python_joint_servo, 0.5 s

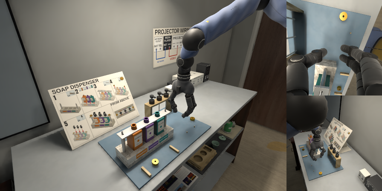R joints 121 16 -116 116 -63 19 -8, 636 27 930, 0 0 -100, -96 -27 0, 35, tips 0 -31 176, 15 26 178, -15 26 178. Torso joints 583. Base. Camera 165 552 1341, 77 -48 -42, -54 -84 -3
arm.servo_j([2.113, 0.287, -2.022, 2.028, -1.096, 0.338, -0.137])
arm.gripper.move(0.035)
arm.move_thumb(0.000, -0.031, 0.176)
arm.move_index(0.015, 0.026, 0.178)
arm.move_middle(-0.015, 0.026, 0.178)
torso.move(0.583)
base.move(0.000, 0.000, 0.000)

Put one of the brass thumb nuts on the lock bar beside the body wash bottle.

arm.servo_j([2.106, 0.368, -2.074, 2.070, -1.082, 0.295, -0.218])
arm.gripper.move(0.033)
arm.move_thumb(0.000, -0.029, 0.176)
arm.move_index(0.015, 0.027, 0.178)
arm.move_middle(-0.015, 0.027, 0.178)
